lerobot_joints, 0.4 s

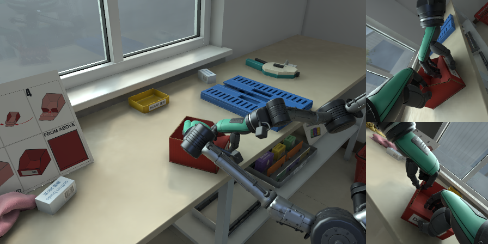R joints 45 10 -51 101 -6 -80 56, 574 31 842, 28 8 -96, 96 -3 28, 37, tips 17 20 124, 21 71 125, 4 74 125, -12 72 122, -28 72 109. L joints 51 21 -22 78 77 -71 -74, 631 84 872, 38 -28 -88, -4 95 -32, 0, tips 15 -42 122, 17 -54 123, 7 -45 63, -10 -43 56, -22 -41 51. Torso joints 202. Base. Camera 385 792 1410, 32 -80 -51, -93 -37 0
{"right_j1.pos": 45.1, "right_j2.pos": 10.4, "right_j3.pos": -50.6, "right_j4.pos": 101.1, "right_j5.pos": -6.4, "right_j6.pos": -79.5, "right_j7.pos": 56.1, "right_grip.pos": 39, "right_thumb_x.pos": 16.7, "right_thumb_y.pos": 20.4, "right_thumb_z.pos": 124.4, "right_index_x.pos": 20.9, "right_index_y.pos": 71.1, "right_index_z.pos": 125.1, "right_middle_x.pos": 3.7, "right_middle_y.pos": 74.5, "right_middle_z.pos": 124.9, "right_ring_x.pos": -12.2, "right_ring_y.pos": 71.8, "right_ring_z.pos": 121.6, "right_little_x.pos": -28.0, "right_little_y.pos": 71.7, "right_little_z.pos": 109.0, "left_j1.pos": 50.9, "left_j2.pos": 21.4, "left_j3.pos": -22.3, "left_j4.pos": 78.4, "left_j5.pos": 77.3, "left_j6.pos": -70.7, "left_j7.pos": -74.3, "left_grip.pos": 0, "left_thumb_x.pos": 15.5, "left_thumb_y.pos": -42.4, "left_thumb_z.pos": 122.2, "left_index_x.pos": 16.6, "left_index_y.pos": -53.7, "left_index_z.pos": 123.3, "left_middle_x.pos": 6.8, "left_middle_y.pos": -44.7, "left_middle_z.pos": 62.5, "left_ring_x.pos": -10.2, "left_ring_y.pos": -42.6, "left_ring_z.pos": 56.2, "left_little_x.pos": -22.1, "left_little_y.pos": -41.4, "left_little_z.pos": 50.8, "t1.pos": 201.7, "forward.pos": 0.0, "left.pos": 0.0, "turn_left.pos": 0.0}

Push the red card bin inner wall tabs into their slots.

{"right_j1.pos": 53.0, "right_j2.pos": 8.9, "right_j3.pos": -47.7, "right_j4.pos": 92.4, "right_j5.pos": 12.0, "right_j6.pos": -86.7, "right_j7.pos": 50.7, "right_grip.pos": 20, "right_thumb_x.pos": 14.8, "right_thumb_y.pos": 28.3, "right_thumb_z.pos": 123.4, "right_index_x.pos": 20.9, "right_index_y.pos": 67.6, "right_index_z.pos": 125.0, "right_middle_x.pos": 3.7, "right_middle_y.pos": 71.4, "right_middle_z.pos": 124.9, "right_ring_x.pos": -12.3, "right_ring_y.pos": 70.8, "right_ring_z.pos": 121.5, "right_little_x.pos": -27.6, "right_little_y.pos": 68.8, "right_little_z.pos": 109.0, "left_j1.pos": 50.7, "left_j2.pos": 21.2, "left_j3.pos": -22.6, "left_j4.pos": 77.5, "left_j5.pos": 77.2, "left_j6.pos": -70.7, "left_j7.pos": -74.8, "left_grip.pos": 0, "left_thumb_x.pos": 26.2, "left_thumb_y.pos": -65.5, "left_thumb_z.pos": 111.1, "left_index_x.pos": 23.6, "left_index_y.pos": -24.6, "left_index_z.pos": 105.3, "left_middle_x.pos": 6.7, "left_middle_y.pos": -44.6, "left_middle_z.pos": 63.1, "left_ring_x.pos": -10.3, "left_ring_y.pos": -42.8, "left_ring_z.pos": 56.1, "left_little_x.pos": -21.8, "left_little_y.pos": -41.4, "left_little_z.pos": 50.7, "t1.pos": 200.6, "forward.pos": 0.0, "left.pos": 0.0, "turn_left.pos": 0.0}
